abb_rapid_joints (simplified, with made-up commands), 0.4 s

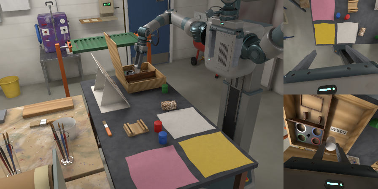R joints 63 102 -72 129 -98 67 28, 399 -539 145, 26 1 -97, -3 100 0, 42. L joints 170 46 -139 126 -41 82 -127, 369 272 441, 0 0 -100, 0 -100 0, 128. Torso joints 752. Base. Camera 1091 976 791, -38 -80 -47, -89 45 -4
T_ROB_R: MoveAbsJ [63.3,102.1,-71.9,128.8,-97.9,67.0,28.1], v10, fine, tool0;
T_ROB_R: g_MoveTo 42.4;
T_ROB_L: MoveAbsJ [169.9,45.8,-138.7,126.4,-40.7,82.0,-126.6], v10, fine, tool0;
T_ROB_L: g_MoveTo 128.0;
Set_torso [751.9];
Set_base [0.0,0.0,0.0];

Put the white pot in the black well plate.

T_ROB_R: MoveAbsJ [61.9,107.1,-73.7,116.6,-91.7,62.5,15.2], v300, fine, tool0;
T_ROB_R: g_MoveTo 32.4;
Set_base [-0.1,0.1,0.0];
